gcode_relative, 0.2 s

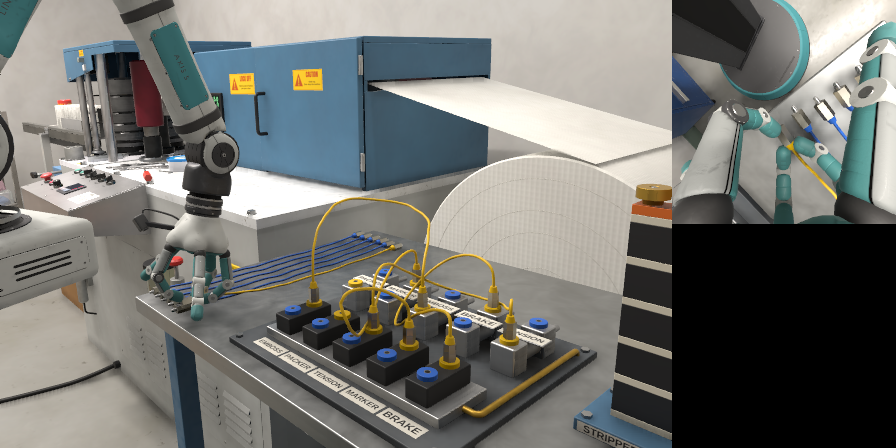R 342 -76 826, -24 10 -97, 89 -37 -26, 22, tips 0 -19 133, 113 -37 129, 12 15 133, -11 15 133, -113 -37 129. Base. Camera -289 -756 1189, 82 50 -26, 51 -86 -3

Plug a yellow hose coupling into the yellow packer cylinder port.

G91 G1 X-0.5 Y-0.2 Z16.9 A0.0 B0.0 C0.0 S6.0
M100 (thumb) 0.0 5.0 -2.5
M100 (index) -5.3 1.6 4.3
M100 (middle) -2.0 -2.8 -2.8
M100 (ring) 2.0 -3.0 -2.7
M100 (little) 5.1 1.7 4.7
